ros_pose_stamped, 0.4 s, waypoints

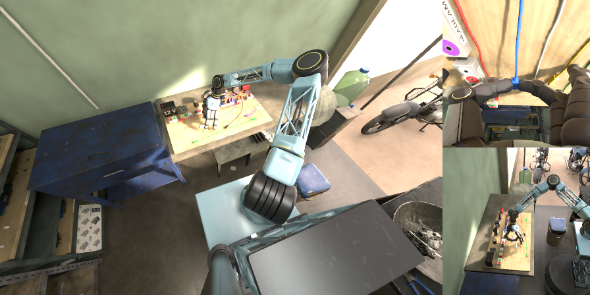R 729 45 54, -3 45 -89, -100 -6 1, 6, tips 0 -18 157, 30 102 173, 0 11 160, -30 93 177. Camera 5 180 850, 48 -17 -86, -33 -94 0
pose: {position: {x: 0.7293, y: 0.0451, z: 0.0537}, orientation: {x: -0.706, y: 0.669, z: 0.170, w: 0.155}}
gripper: {position: 0.0058}
thumb: {thumb_x: 0.0000, thumb_y: -0.0180, thumb_z: 0.1569}
index: {index_x: 0.0303, index_y: 0.1021, index_z: 0.1729}
middle: {middle_x: 0.0000, middle_y: 0.0111, middle_z: 0.1601}
ring: {ring_x: -0.0303, ring_y: 0.0928, ring_z: 0.1766}

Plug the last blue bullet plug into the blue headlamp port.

pose: {position: {x: 0.7397, y: 0.0331, z: 0.0863}, orientation: {x: -0.758, y: 0.640, z: 0.041, w: 0.118}}
gripper: {position: 0.0000}
thumb: {thumb_x: 0.0000, thumb_y: -0.0091, thumb_z: 0.1519}
index: {index_x: 0.0303, index_y: 0.0944, index_z: 0.1763}
middle: {middle_x: 0.0000, middle_y: -0.0049, middle_z: 0.1501}
ring: {ring_x: -0.0303, ring_y: 0.0944, ring_z: 0.1765}
